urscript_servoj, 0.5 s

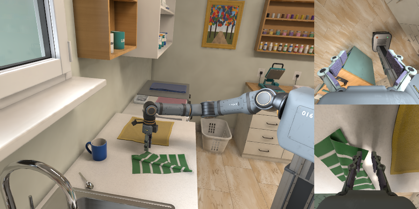R joints 20 60 63 57 -93 31, 447 -617 37, 4 3 -100, -81 -58 -5, 27. L joints 4 146 110 145 -77 12, 402 337 357, 0 0 -100, 0 -100 0, 106. Torso joints 774. Camera 1002 174 690, -56 -74 -38, -81 59 6
servoj([0.3478, 1.0406, 1.0980, 0.9944, -1.6311, 0.5445]) # right
rq_move(189) # right
servoj([0.0690, 2.5398, 1.9256, 2.5235, -1.3473, 0.2033]) # left
rq_move(0) # left
set_torso([0.774])

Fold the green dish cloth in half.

servoj([0.3539, 1.0029, 1.0544, 0.9582, -1.5989, 0.5273]) # right
servoj([0.0660, 2.5450, 1.9248, 2.5277, -1.3446, 0.2017]) # left
